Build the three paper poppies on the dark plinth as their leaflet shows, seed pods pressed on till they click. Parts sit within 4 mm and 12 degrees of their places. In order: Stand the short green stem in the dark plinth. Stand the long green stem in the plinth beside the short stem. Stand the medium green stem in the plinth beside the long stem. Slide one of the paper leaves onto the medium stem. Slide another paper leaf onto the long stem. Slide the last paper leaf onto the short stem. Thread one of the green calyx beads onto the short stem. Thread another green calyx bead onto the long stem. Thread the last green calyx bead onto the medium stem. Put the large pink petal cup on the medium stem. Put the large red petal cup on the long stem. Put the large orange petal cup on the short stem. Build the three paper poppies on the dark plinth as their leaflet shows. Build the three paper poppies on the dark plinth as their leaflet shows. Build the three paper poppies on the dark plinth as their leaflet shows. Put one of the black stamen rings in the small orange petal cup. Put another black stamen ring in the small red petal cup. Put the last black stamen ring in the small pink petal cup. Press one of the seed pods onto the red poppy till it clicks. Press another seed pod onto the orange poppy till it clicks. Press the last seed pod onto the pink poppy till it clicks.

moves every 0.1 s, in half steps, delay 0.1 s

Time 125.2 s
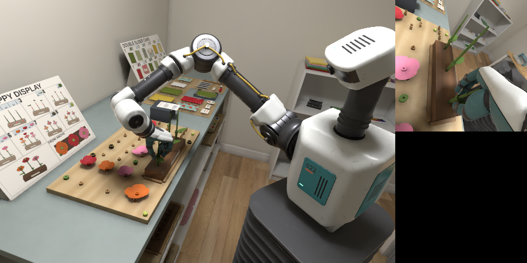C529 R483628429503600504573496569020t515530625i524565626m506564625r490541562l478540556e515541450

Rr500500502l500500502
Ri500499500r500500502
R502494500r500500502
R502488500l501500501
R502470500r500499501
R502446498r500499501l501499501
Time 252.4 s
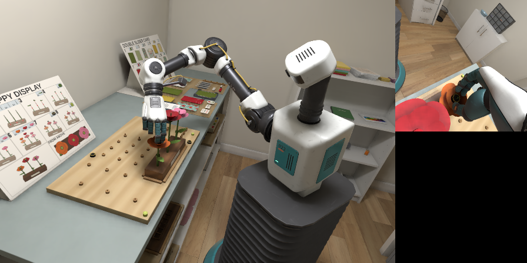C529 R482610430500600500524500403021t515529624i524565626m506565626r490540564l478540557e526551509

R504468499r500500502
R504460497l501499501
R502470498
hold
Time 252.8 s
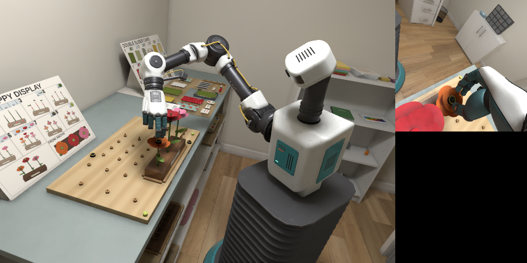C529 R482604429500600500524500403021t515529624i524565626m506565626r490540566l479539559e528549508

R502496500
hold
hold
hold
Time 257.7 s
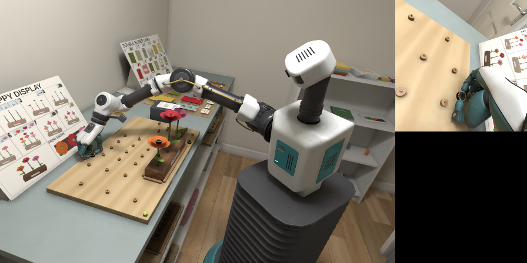C529 R416652448500600500449500414009t518530606i518565607m506544575r490540566l479539559e500576484

Rt500501500i500496500
Rt500498500i500500501
Rt500501499i500499499m500500498r500500498l500500499
Rm500500497r500500497l500500497
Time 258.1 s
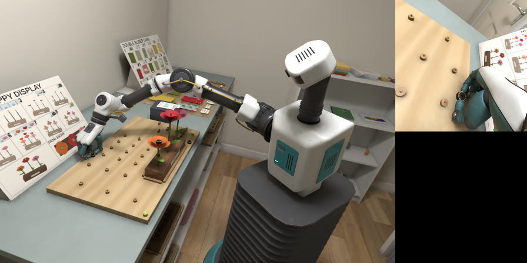C529 R416652448500600500449500414009t517529606i518563607m506544575r490540566l479539559e500576484

Rt500503499i500497499m500500497
Rm500500497r500500497l500500497
Rm500500497r500500497
Rm500500497r500500497l500501498
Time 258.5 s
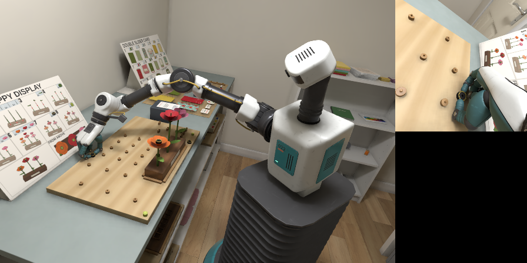C529 R416652448500600500449500414007t517531606i518562607m506544570r490540562l479539556e500576484

Rm500500497r500501498
R504496501l500501499
hold
Rm500500499r499501499
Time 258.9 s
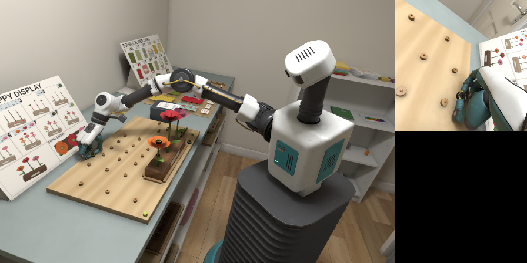C529 R416652448500600500449500414007t517531606i518562607m506544567r490541560l479540554e500576484

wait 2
R504472499
R502446498502502502500
R496412488509504507500
R495396478517508510500
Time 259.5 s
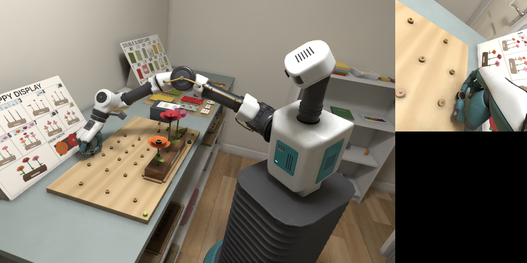C529 R415647448500600501448500414007t517532606i518562607m506544566r490542559l478541554e501574485

R492392473522510513500
R493404475522510513500
R493422481516508512500
R498444488511506509500
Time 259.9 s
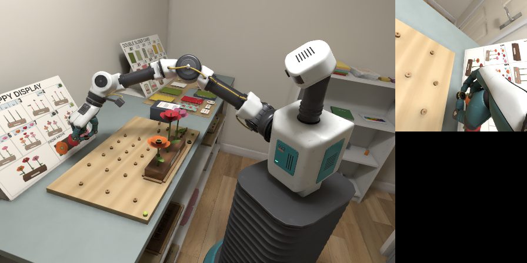C529 R413627444492599514443507418007t517532606i518562607m506544566r490542559l478541554e504562481

R501468494
hold
hold
hold
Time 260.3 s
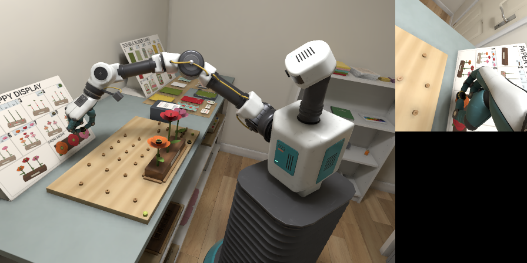C529 R412619443489597519440509420007t517532606i518562607m506544566r490542559l478541554e505559479

hold
B502503497
B504509491
B507516483
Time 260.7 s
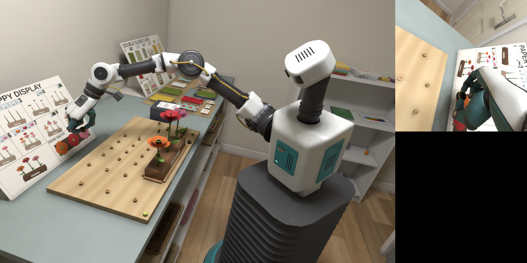C529 R412620444489597519440509421007t517532606i518562607m506544566r490542559l478541554e505559479

B511523477
B515529471
B517534465
B520540459
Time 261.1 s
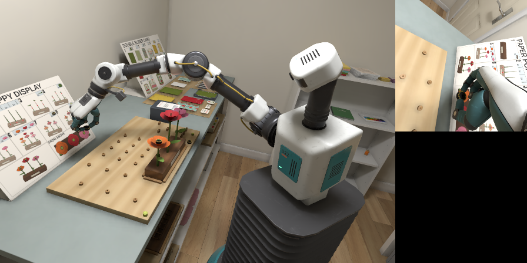C529 R415619446490597520434509425007t517532606i518562607m506544566r490542559l478541554e509559475

B523545453
B526550449
B528554444
B530556442
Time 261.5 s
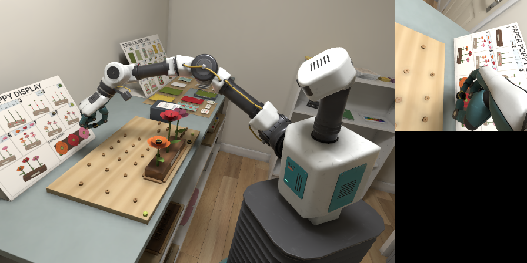C529 R421620453493597521424509435007t517532606i518562607m506544566r490542559l478541554e518559468

B531559438
B533562436
B534564433
B535565432
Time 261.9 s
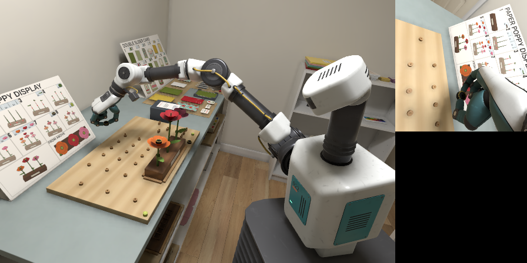C529 R429620459497597522413509451007t517532606i518562607m506544566r490542559l478541554e527559457

B535565432
B535564433
B534564433
B533562435
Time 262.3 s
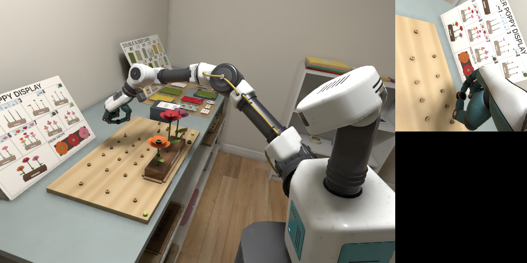C529 R440620465502597522405509469007t517532606i518562607m506544566r490542559l478541554e535559443

B532559438
B530556441
B527553445
B525549449
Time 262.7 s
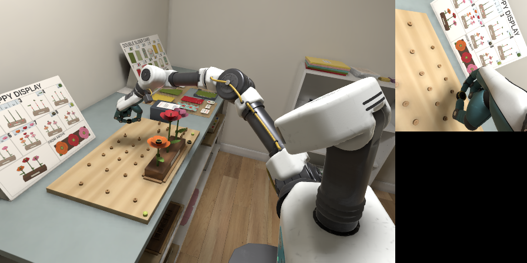C529 R450620468506597522401509487007t517532606i518562607m506544566r490542559l478541554e540559428

B523545454
B520540459
B517534465
B514528471
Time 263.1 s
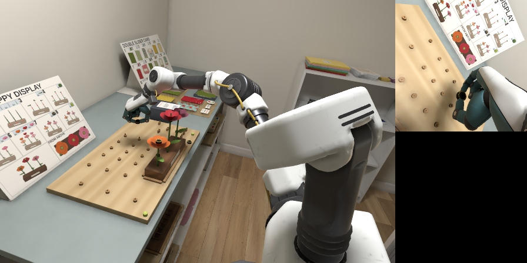C529 R457620468509597521400509500007t517532606i518562607m506544566r490542559l478541554e542559417

B511522477
B508515484
B504509491
hold
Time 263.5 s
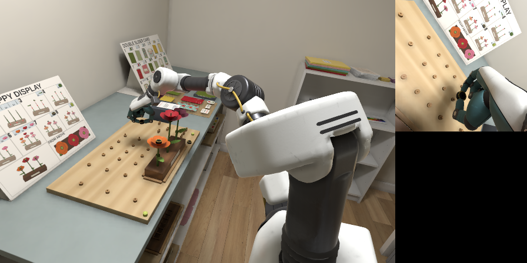C529 R461620469510597520401509506007t517532606i518562607m506544566r490542559l478541554e542559411

hold
hold
hold
Rt500501500i500496499
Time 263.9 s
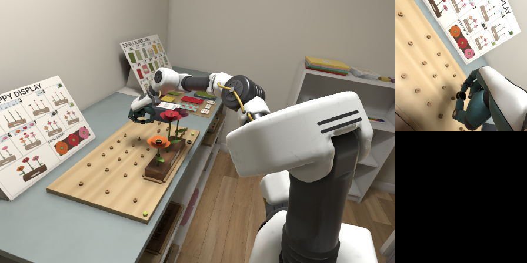C529 R462620469510597520401509506007t517532606i518562607m506544566r490542559l478541554e542559411

hold
hold
hold
R510470494501502503500
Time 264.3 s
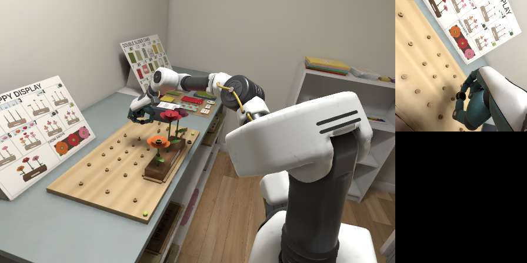C529 R461620469510597520401509506007t517531606i518562608m506544566r490542559l478541554e542559411

R519440489500502504500
R530408483498504508500
R543394479497506510500
R566398469491508509500
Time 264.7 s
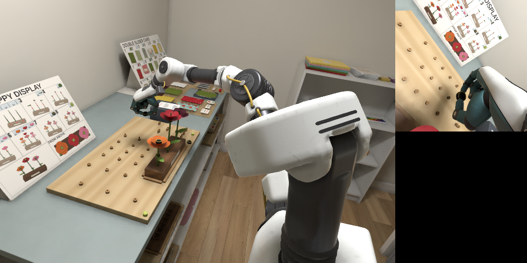C529 R465606467506598519400505509007t517531606i518562608m506544566r490542559l478541554e548554410

R586418459486508507500
R595446454480508506500
R592468455476510504500
R570490465479510501500
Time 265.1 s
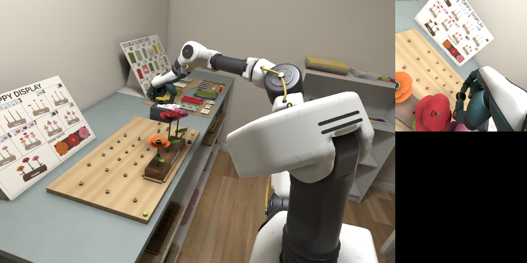C529 R483592458501600509401500514007t517531606i518562608m506544566r490542559l478541554e568548408

R544502477486508502500
R519506487
hold
hold
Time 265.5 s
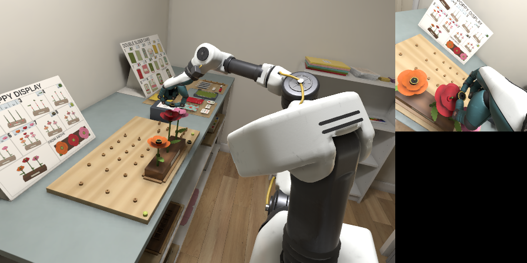C529 R490592454499600500402499519007t517531606i518562608m506544566r490542559l478541554e581553410

R502496496
R502498496
R502510492498500499500
R499522488497500501500
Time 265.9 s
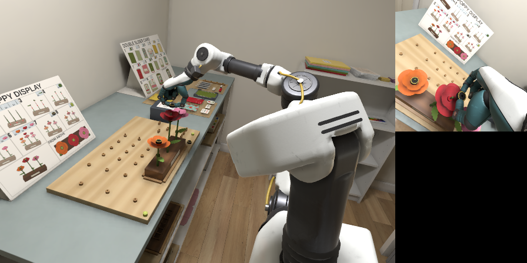C529 R490593454500600500402500519007t517531606i518562608m506544566r490542559l478541554e580553410

R498524490
R499516493
R500508496
R502504496
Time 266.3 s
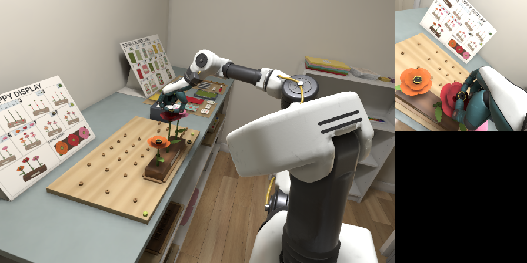C529 R490598453500600499402500519007t517531606i518562608m506544566r490542559l478541554e582555411

R502504496
R502504496
hold
R502498496
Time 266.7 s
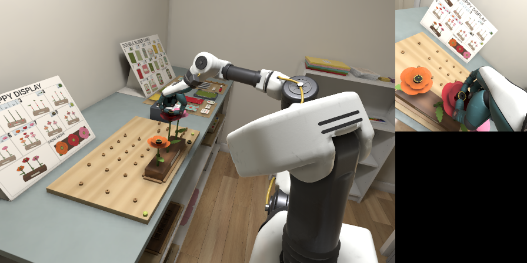C529 R490599453500600499402500519007t517531606i518562608m506544566r490542559l478541554e582556412

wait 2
Ri500498499
Rt500501500i500499500
Rt500499500i500501500
Rt500496500i500503500
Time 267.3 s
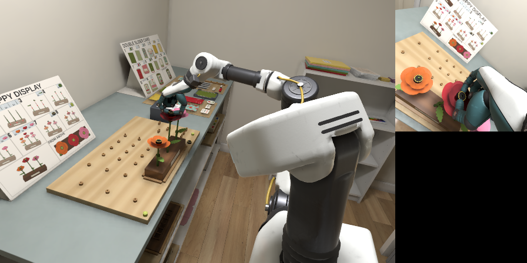C529 R490599453500600499402500519007t517531607i518562608m506544566r490542559l478541554e582556412

Rt500495500i500505500
hold
Rm500500504r500500502l500500502
Rm500500505r500500503
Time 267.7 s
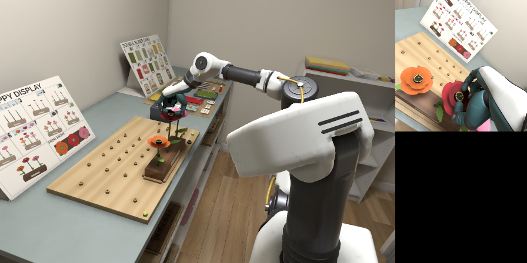C529 R490599453500600499402500519014t517526607i518567608m506544566r490542559l478541554e582556412

Rr500500502
Rr500500502l500500501
hold
R502490496r500499501
